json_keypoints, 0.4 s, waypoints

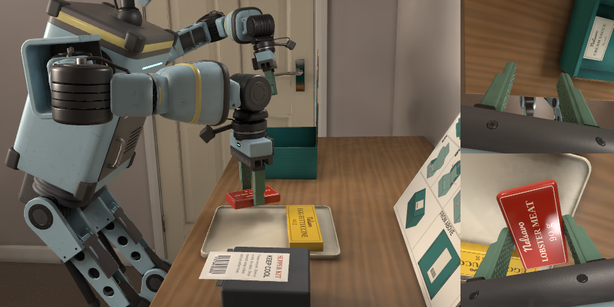R 468 -359 55, 1 0 -100, -48 88 0, 58. L 467 247 179, 18 -17 -97, -5 -98 17, 50. Base. Camera 584 -1270 390, -17 95 -26, 99 16 -5
{"right": {"points": [466.7, -359.7, 175.1, 486.5, -393.6, 55.2, 449.1, -325.4, 55.0]}, "left": {"points": [445.6, 267.9, 294.9, 465.0, 212.8, 184.5, 468.2, 281.3, 172.7]}, "base": [0.0, 0.0, 0.000]}

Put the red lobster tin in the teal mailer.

{"right": {"points": [476.3, -284.8, 229.0, 503.2, -311.3, 109.3, 451.1, -259.1, 108.8]}, "left": {"points": [445.6, 268.2, 294.9, 465.0, 213.0, 184.5, 468.2, 281.6, 172.8]}, "base": [-0.1, 0.0, 0.000]}
